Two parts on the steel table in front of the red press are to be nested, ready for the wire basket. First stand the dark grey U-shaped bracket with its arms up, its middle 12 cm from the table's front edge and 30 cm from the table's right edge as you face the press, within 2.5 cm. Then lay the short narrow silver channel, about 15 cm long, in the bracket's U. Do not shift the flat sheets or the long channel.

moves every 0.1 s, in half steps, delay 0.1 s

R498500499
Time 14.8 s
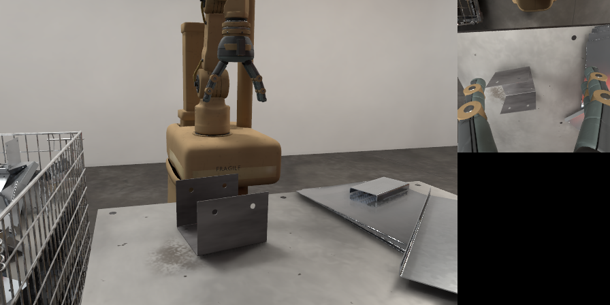C513 R504514448500600500596500528106t500437622i510562623m490562623e492455499

R497504495501506498500t500506500i500494500m500494500
R493510488501514498500t500512500i500489500m500489500
R488518476500528494500i500489500m500489500
R482526465501544489500t500510499i500490499m500490499
R478534458501556487500t500507499i500490499m500490499
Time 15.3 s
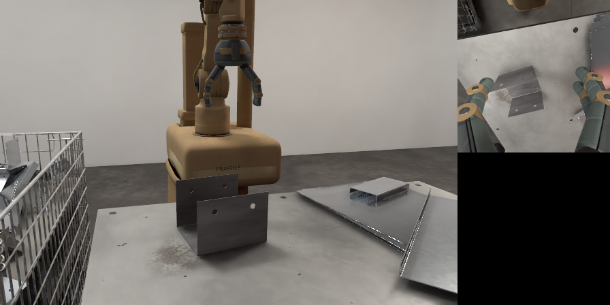C513 R502517444504600500599496512090t500447623i510552624m490552624e491456497

R477540452499562488500t500506500i500489500m500489500
R476542450496566486500t500505500i500488500m500488500
R475542451494566485500t500506500i500487500m500487500
R475540451493566488500t500507500i500488500m500488500
R476540450491568488500t500508500i500488500m500488500
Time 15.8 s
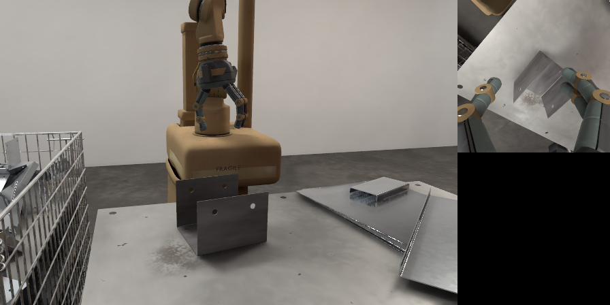C513 R496528432515599493588483455065t500456622i510535623m490535623e488460488

R477540454489564490500t500509500i500493500m500493500
R478536458489558490500t500509500i500495500m500495500
R482530463490550492500t500509500i500496500m500496500
R486524471491542496500t500510500
R490518478493530498500t500505499i500495499m500495499
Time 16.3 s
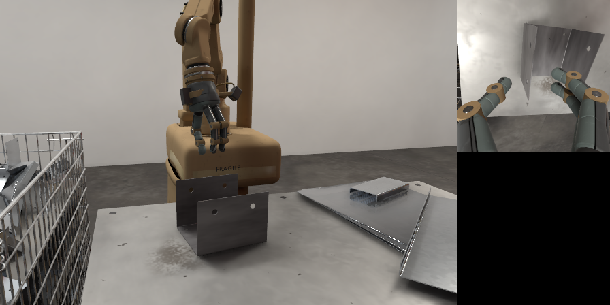C513 R491537420515596477551472419043t500469622i510526623m490526623e486463483

R494512485496520499500t500516496i500486497m500486497
R496506493496510499500t500503500i500499500m500499500
Rt500510498i500494499m500494499
R498500499t500496502i500506502m500506502
R499500498500500500500i500505501m500505501
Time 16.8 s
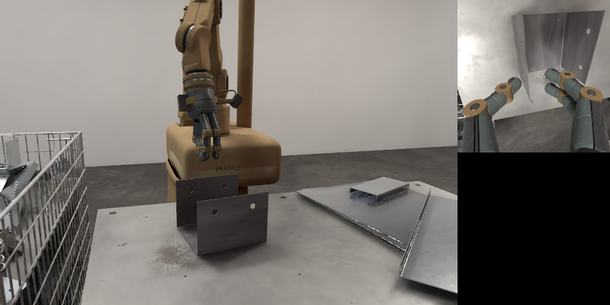C513 R490540418513595472540469414024t500480621i510519622m490519622e486463482

hold
Rt500499500i500499500m500499500
R499508498t500505500i500495500m500495500
R500518500t500505500
R500536500i500495500m500495500
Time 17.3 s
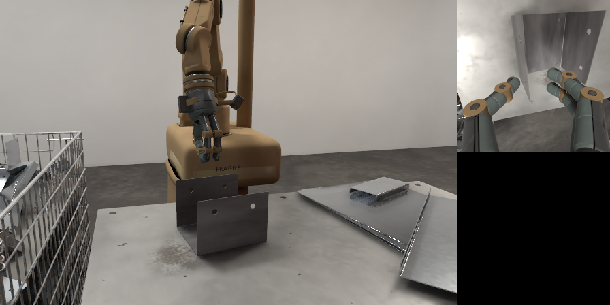C513 R490541418513595472540469414027t500478622i510520623m490520623e486464482

R502558499500502500500t500505500i500495500m500495500
R502570499t500505500i500495500m500495500
R500570500t500505500i500495500m500495500
R498562501t500505500i500495500m500495500
R498552499t500505500i500495500m500495500
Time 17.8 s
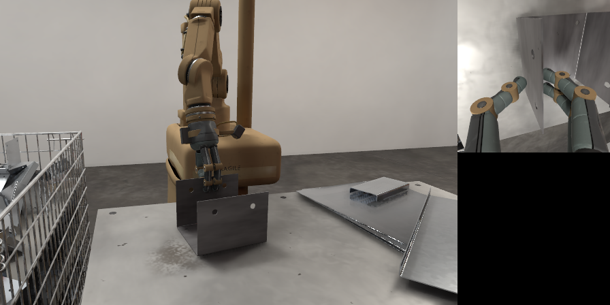C513 R491557418513595472539469413014t500485622i510514623m490514623e486469476

R498538499t500505500i500495500m500495500
R498524501t500505500i500495500m500495500
R500512500t500505500i500495500m500495500
Rt500505500i500494500m500497500
Rt500505500i500500499m500500499
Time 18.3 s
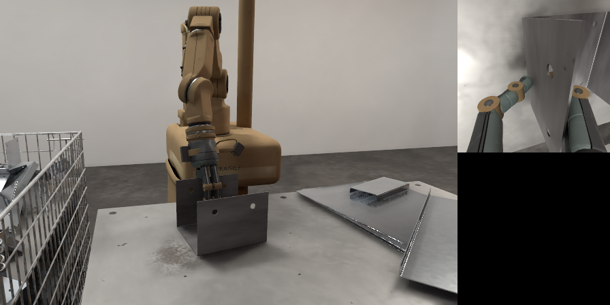C513 R491565418513595472539469413001t500492622i510508624m490508624e485473472

Rt500510495i500491496m500491496
Rt500521486i500481490m500481490
Rt500530476i500472483m500472483
hold
R498498501500500500500i500473483m500473483
hold
R498498499
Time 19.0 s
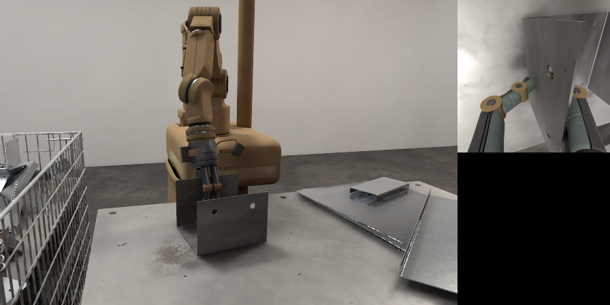C513 R491565418513595472539469413000t500496621i510506623m490506623e486473472

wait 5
R498496499
hold
hold
R500496500
R500484500
R503468503500504500500
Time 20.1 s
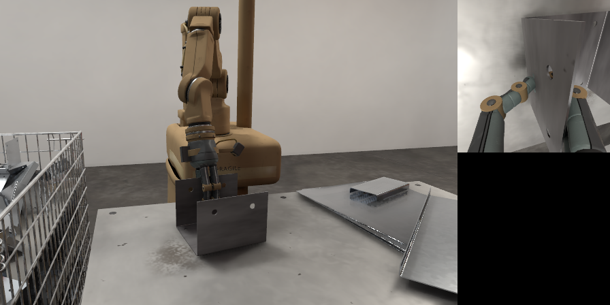C513 R491565418513595472539470413000t500496621i510506623m490506623e486473472

R520460520498520501500
R537456538498536499500
R548470547499546498500
R553488550500550500500
R552496548498550501500
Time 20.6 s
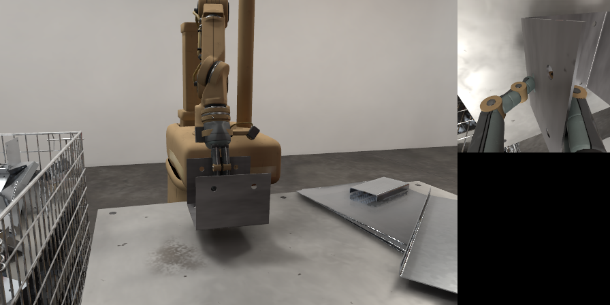C513 R498556425505595470518470406000t500495621i510506623m490506623e491465480

R549498545498546499500
R544500540499542496500
R536502536499538498500
R531510529499532498500
R523522525499526498500
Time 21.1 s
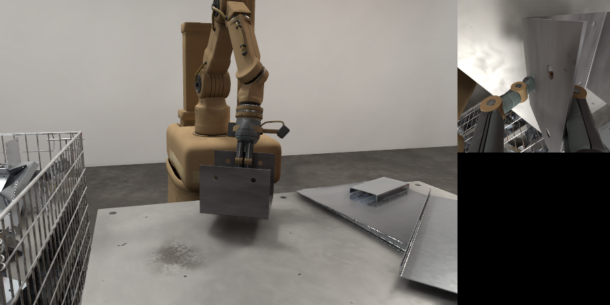C513 R511556437493595470479469407000t500495621i510506623m490506623e501462486

R515528517499516498500
R508528506498508501500
R502520501
R498512501
hold
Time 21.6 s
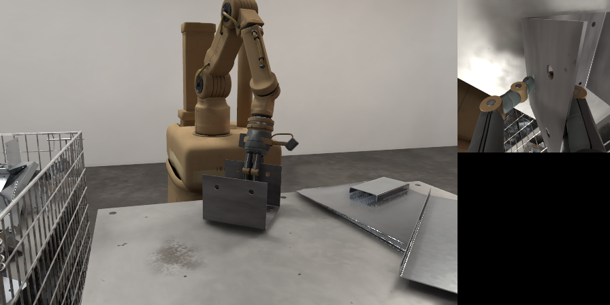C513 R515564440489595472466470411000t500495621i510506623m490506623e506466484

hold
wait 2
R499498498t500516491i500486493m500486493
Rt500499500i500499500m500499500
R498494499i500501500m500501500
R498490499t500499500i500502500m500502500
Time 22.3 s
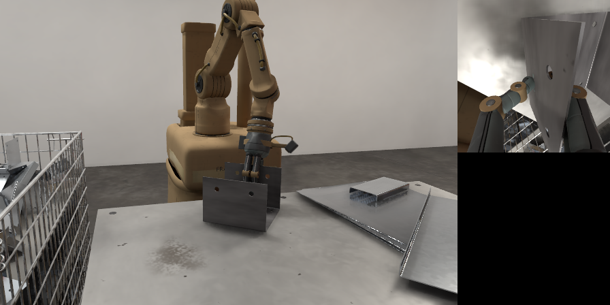C513 R515565440489595471466469411000t500494621i510506623m490506623e506466483

R498480501t500499499i500502499m500502499
R498462499t500499499i500503499m500503499
R497430497t500491500i500509500m500509500
R504404499502498499500t500483500i500514500m500513500
R526402505503488497500t500477500i500518500m500517500
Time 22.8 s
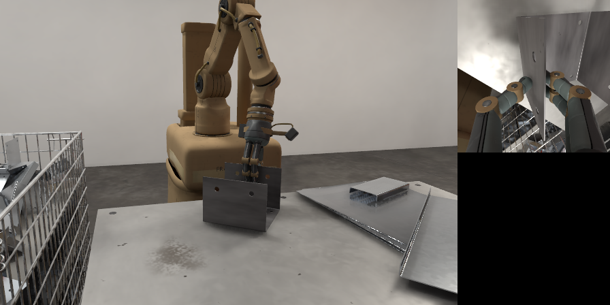C513 R514555440489595471466469411005t500490621i510510623m490510623e503462488

R554418508504476493500t500479500i500519500m500519500
R586458510510462489500t500482500i500520500m500520500
R609500514513450488500t500483500i500520500m500520500
R620522516515444488500t500482501i500520500m500520500
R621530518515444488500t500485501i500516500m500516500
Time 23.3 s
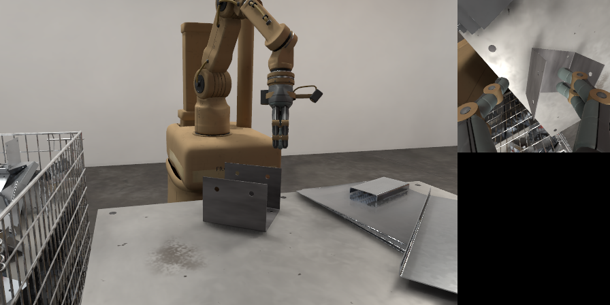C513 R532539443502597476490476403059t500462622i510536623m490536623e503459495

R621534518515444488500t500491500
R618538516516446490500
R611536514516448492500
R603534512517452493500
R587530510513458494500
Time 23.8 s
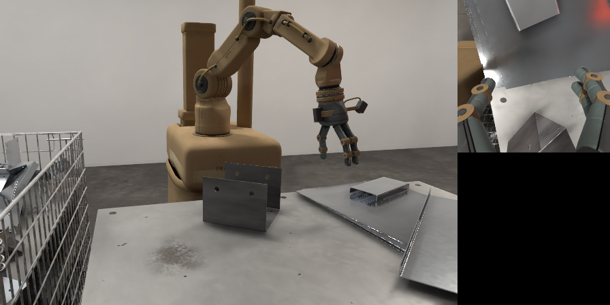C513 R565548449517598496537490408089t500448622i510551624m490551623e519473485

R569524509511466495500
R547516506507478496500
R528512503503486497500
R513506501
hold
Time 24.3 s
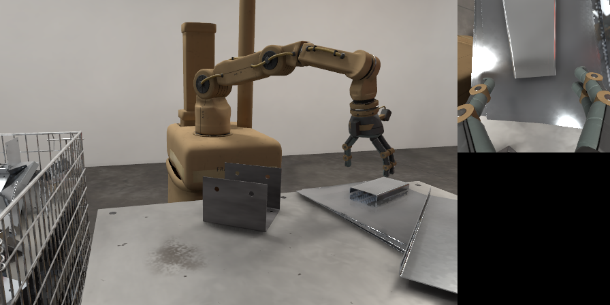C513 R582553451518598509561496421089t500448622i510552623m490551623e530495480

hold
hold
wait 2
R496502499
hold
hold
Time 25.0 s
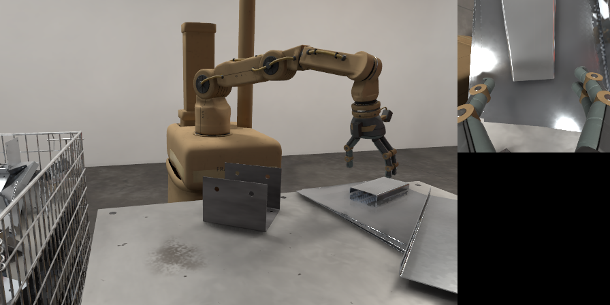C513 R582554451519598509561496421089t500448622i510552623m490551623e531497480

hold
R498510501
R499522502
R501536502
R500546500502500499500
R500544500
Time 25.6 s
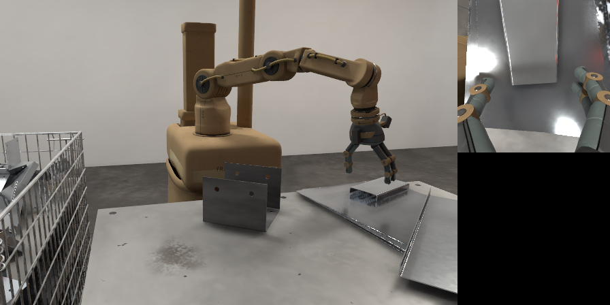C513 R583559452518598510561496421089t500448622i510552623m490551623e531498480

R498536501
R498526499
R498516499
hold
R498500501
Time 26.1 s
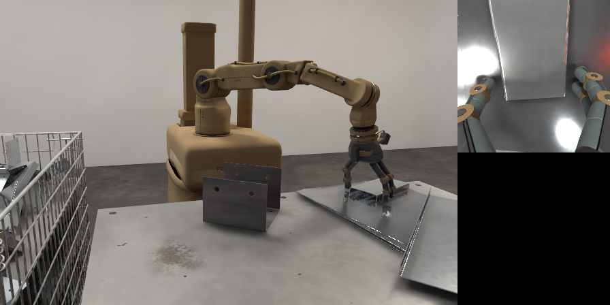C513 R583568452519598510561497421089t500448622i510552623m490551623e532503479

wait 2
Rt500504500i500498500m500498500
Rt500509500i500493500m500492500
Rt500512500i500489500m500488500
Rt500510500i500489500m500488500
Ri500489500m500488500
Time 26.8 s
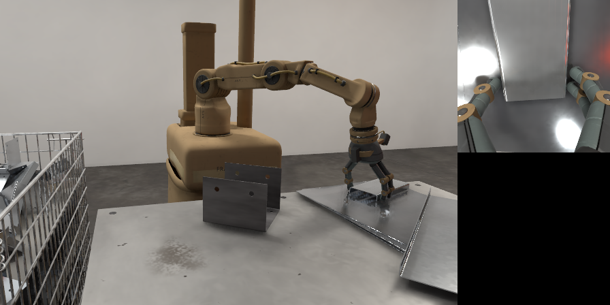C513 R583568452519598510561497421073t500457622i510544623m490543623e532503479

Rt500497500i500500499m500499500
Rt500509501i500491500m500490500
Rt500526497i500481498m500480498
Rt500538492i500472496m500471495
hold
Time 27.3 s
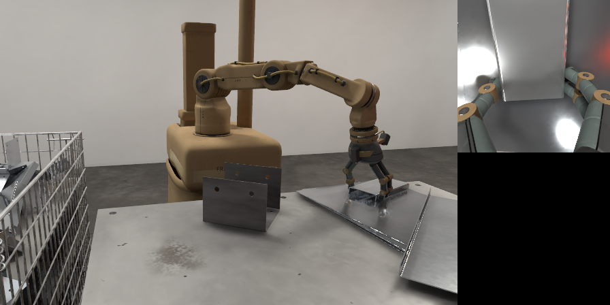C513 R583568452519598510561497421066t500458623i510539623m490539623e532503479

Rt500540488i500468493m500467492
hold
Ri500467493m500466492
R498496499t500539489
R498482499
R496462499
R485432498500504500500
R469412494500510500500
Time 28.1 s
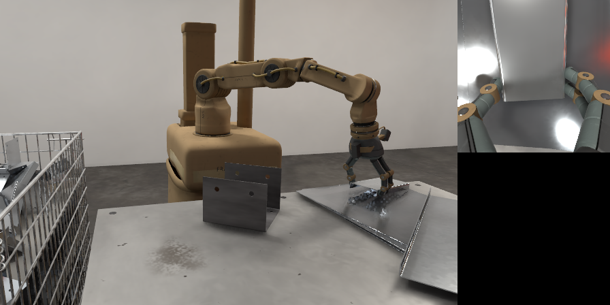C513 R583564451519598510561497421066t500459622i510539623m490539623e531501480

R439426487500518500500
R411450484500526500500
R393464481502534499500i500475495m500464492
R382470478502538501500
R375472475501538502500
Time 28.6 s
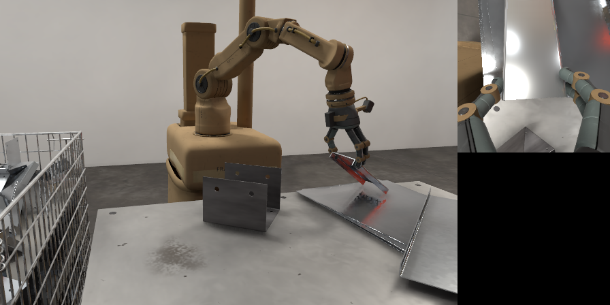C513 R565547448521598506544496410063t500460622i510534623m490540623e519475482

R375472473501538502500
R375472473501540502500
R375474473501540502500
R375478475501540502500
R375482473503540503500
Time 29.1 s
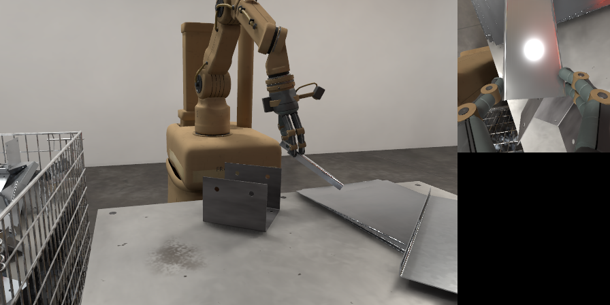C513 R532540441522597498509496401062t500460622i510534623m490540623e500462487

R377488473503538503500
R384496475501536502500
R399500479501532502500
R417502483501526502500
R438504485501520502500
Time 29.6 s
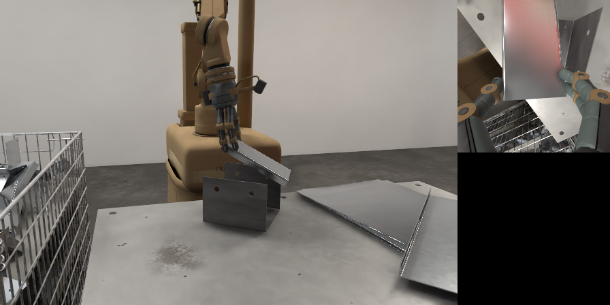C513 R501537435521597492475497403063t500460622i510535623m490540623e488460488

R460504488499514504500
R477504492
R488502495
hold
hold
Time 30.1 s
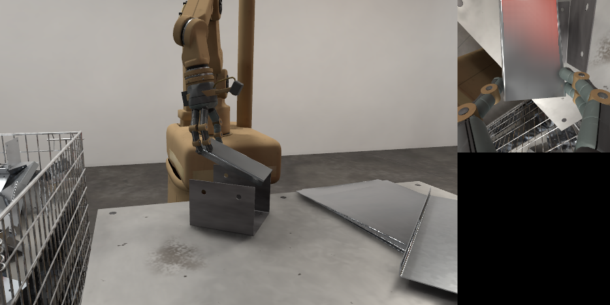C513 R492537433519598490466497406063t500460622i510535623m490540623e485460487

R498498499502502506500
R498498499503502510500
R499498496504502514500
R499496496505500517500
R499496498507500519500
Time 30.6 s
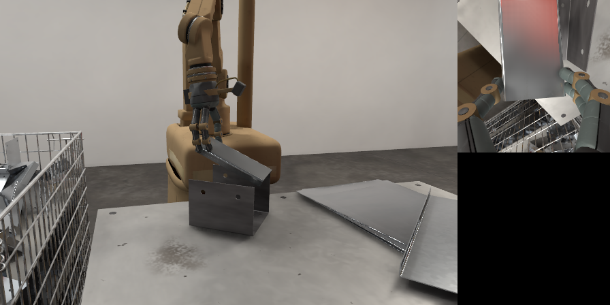C513 R492537433513599491465496406063t500460622i510535623m490540623e486461486

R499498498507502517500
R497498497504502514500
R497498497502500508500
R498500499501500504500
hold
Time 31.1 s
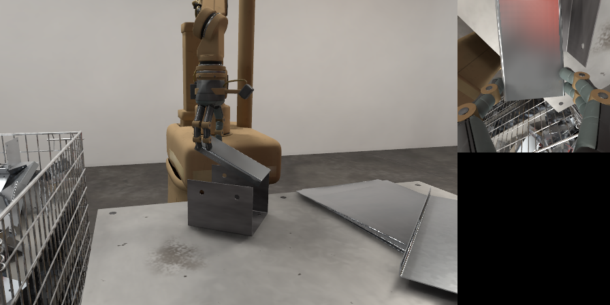C513 R492536432501600496466496406063t500460622i510535623m490540624e489462485

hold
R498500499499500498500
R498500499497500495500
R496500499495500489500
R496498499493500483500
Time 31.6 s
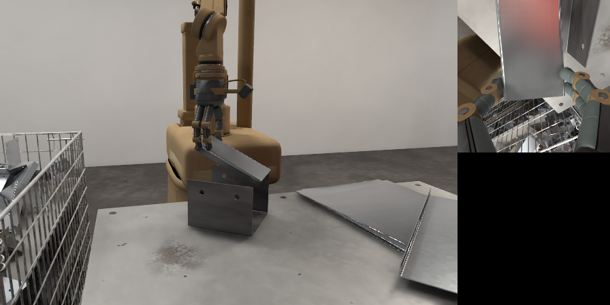C513 R492536432503600495466496406063t500460622i510535623m490540623e489461485

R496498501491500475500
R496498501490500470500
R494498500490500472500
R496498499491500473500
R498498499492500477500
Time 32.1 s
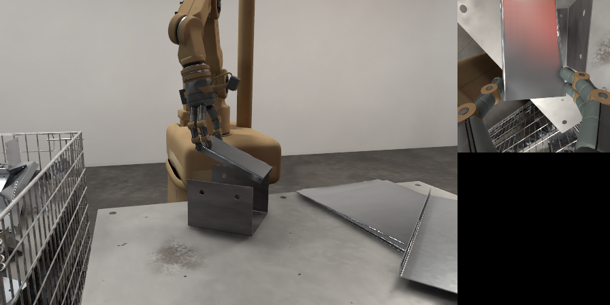C513 R492536433525596487465497406063t500460622i510536624m490541623e484460488

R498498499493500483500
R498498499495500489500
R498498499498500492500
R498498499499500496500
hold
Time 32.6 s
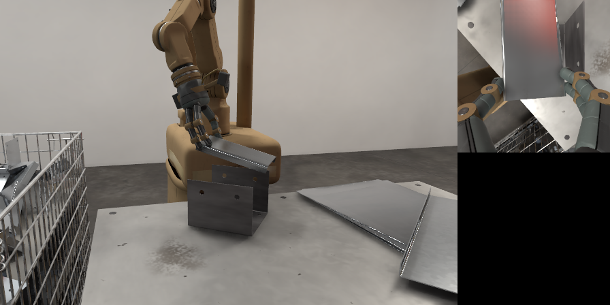C513 R492535432539590482464496407063t500460622i510536624m490541623e481460489

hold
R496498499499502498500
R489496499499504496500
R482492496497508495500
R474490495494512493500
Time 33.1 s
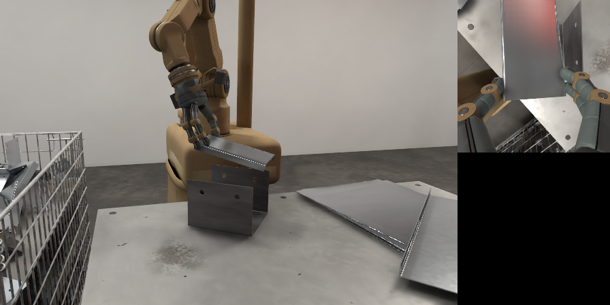C513 R491535432540590481463496407063t500460622i510536624m490541623e480460489

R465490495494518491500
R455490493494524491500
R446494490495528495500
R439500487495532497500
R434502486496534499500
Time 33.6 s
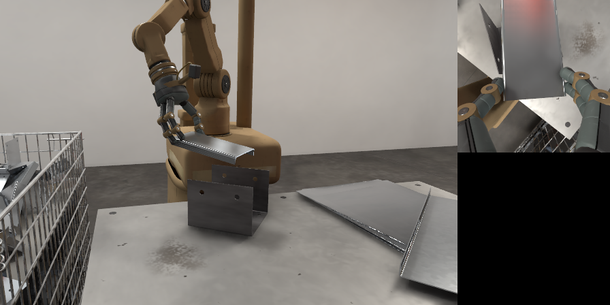C513 R479532430540585466443494418063t500460622i510536624m490541623e477459491

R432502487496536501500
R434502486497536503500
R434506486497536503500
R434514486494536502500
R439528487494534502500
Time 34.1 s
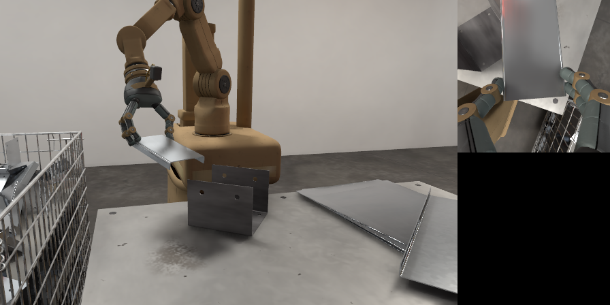C513 R460534427525584452420491441063t500460622i510536624m490541623e472460492

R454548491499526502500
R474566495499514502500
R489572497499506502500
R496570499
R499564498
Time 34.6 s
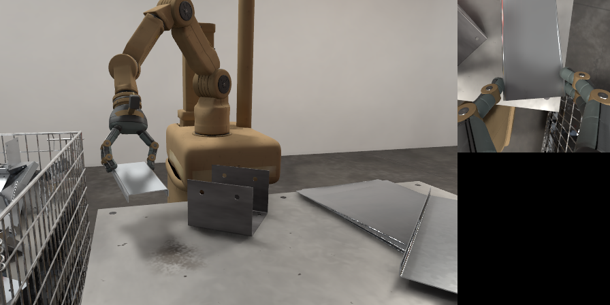C513 R451549425516583447411489455063t500460622i510536624m490541623e466465487

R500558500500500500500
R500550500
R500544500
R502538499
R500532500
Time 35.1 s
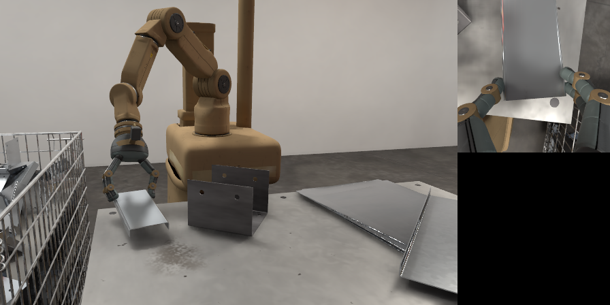C513 R451564425516583447411489455063t500460622i510536624m490541623e462473481

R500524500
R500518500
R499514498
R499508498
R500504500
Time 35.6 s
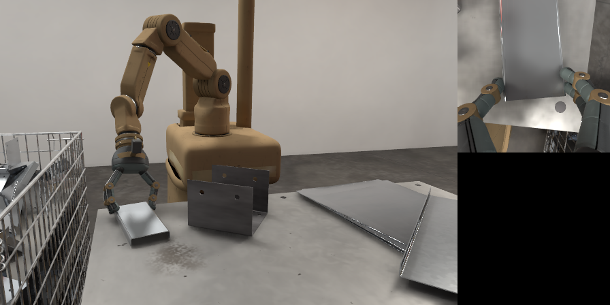C513 R451569425516583447411489455063t500460622i510536624m490541623e460477478

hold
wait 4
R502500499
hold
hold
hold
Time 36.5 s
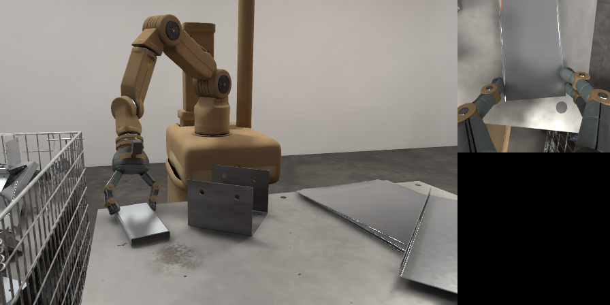C513 R452570425516583447411489455063t500460622i510536624m490541623e460477478

R499506498t500520498i500486498m500481498
R499508498t500501500i500500501m500500501
Rt500499500i500501500m500501500
Rt500498500i500502500m500501500
Rt500498500i500503500m500501500
Rt500498500i500504500m500502500
Rt500494500i500511500m500506500
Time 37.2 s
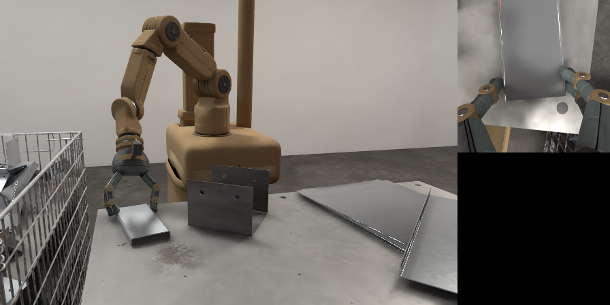C513 R452570425516583447411489455068t500457622i510537624m490544624e459478478

R500500500t500495500i500512499
R500486500i500511499m500502500
R501468498i500503499m500499499
R508440500502498501500t500500501i500499500m500497499
R519416503505494503500t500501500
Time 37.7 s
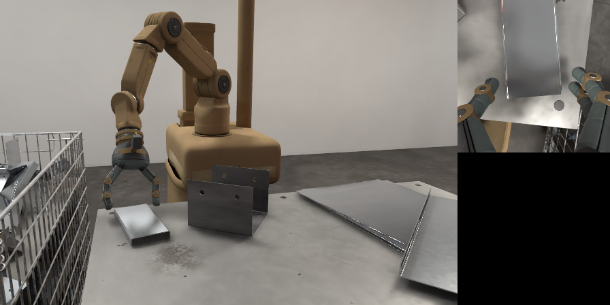C513 R452565425516584447411489455080t500453622i510548623m490547623e460476479

R541404508508486508500m500499500
R563406510512480515500
R583422515516472521500i500499500
R598442519519466526500
R610468523518462530500
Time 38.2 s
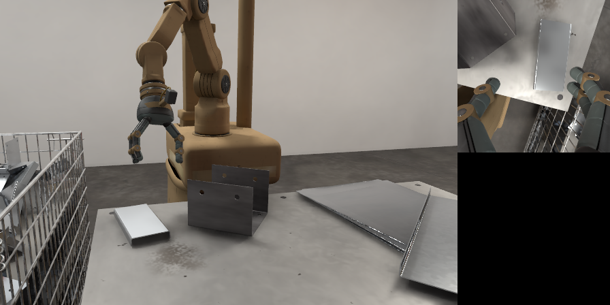C513 R465544428513589457420483442078t500454622i510546623m490546623e475460490

R614488523515460533500
R610498523513462532500
R598502519510464528500
R581504518506470523500
R564504514503476520500
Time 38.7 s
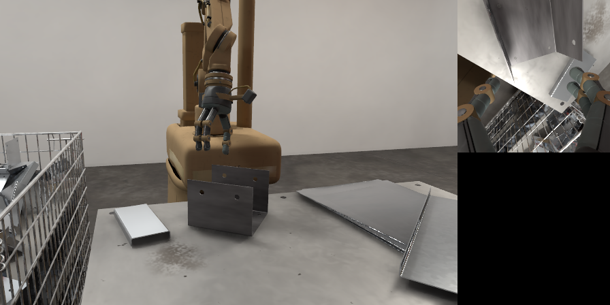C513 R496540435495595471455472415077t500454622i510546623m490545623e490456495

R544502509501482512500
R528502505502488506500
hold
hold
R499500498
